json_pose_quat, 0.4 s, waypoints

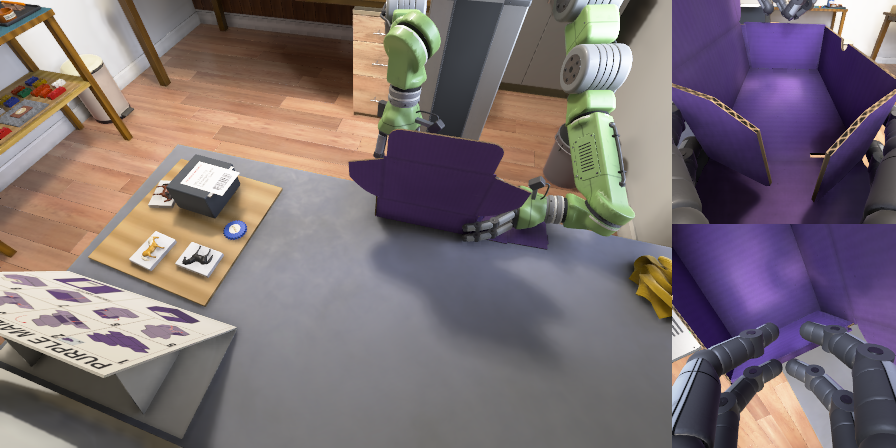R 553 -103 105, 15 1 -99, 92 -37 14, 16, tips 18 -11 146, 18 21 146, -18 9 147, -18 -10 147. L 554 80 30, 0 -97 -22, -100 -1 0, 126, tips 18 82 142, 18 -81 142, -18 -82 142, -18 82 142. Base. Camera 1114 -32 645, -55 -22 -81, -31 95 -4
{"right": {"position": [0.553, -0.103, 0.105], "rotation": [0.039, 0.825, 0.560, 0.067], "gripper": 0.016, "thumb": [0.018, -0.011, 0.146], "index": [0.018, 0.021, 0.146], "middle": [-0.018, 0.009, 0.147], "ring": [-0.018, -0.010, 0.147]}, "left": {"position": [0.554, 0.080, 0.030], "rotation": [0.440, 0.555, -0.551, 0.441], "gripper": 0.126, "thumb": [0.018, 0.082, 0.142], "index": [0.018, -0.081, 0.142], "middle": [-0.018, -0.082, 0.142], "ring": [-0.018, 0.082, 0.142]}, "base": [0.000, 0.000, 0.000]}

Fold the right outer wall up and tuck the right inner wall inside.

{"right": {"position": [0.554, -0.101, 0.091], "rotation": [0.050, 0.709, 0.702, 0.047], "gripper": 0.010, "thumb": [0.018, -0.004, 0.146], "index": [0.018, 0.022, 0.147], "middle": [-0.018, 0.004, 0.147], "ring": [-0.018, -0.004, 0.147]}, "left": {"rotation": [0.439, 0.554, -0.552, 0.442], "thumb": [0.019, 0.080, 0.143], "index": [0.018, -0.079, 0.144], "ring": [-0.018, 0.080, 0.143]}}
